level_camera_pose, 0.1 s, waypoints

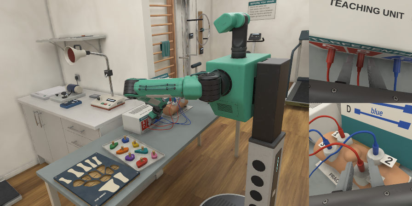R 206 618 1856, -86 49 -9, -11 0 99, 28. L -79 685 1477, -39 87 31, 62 0 78, 28. Base. Camera 747, -3 34 94, 100 8 0
R551655714414549491489500599028 L480671619461587531562500578028 B500500500

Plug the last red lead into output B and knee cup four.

R558648715414550491489499599028 L483665617462587531562500578028 B501500500
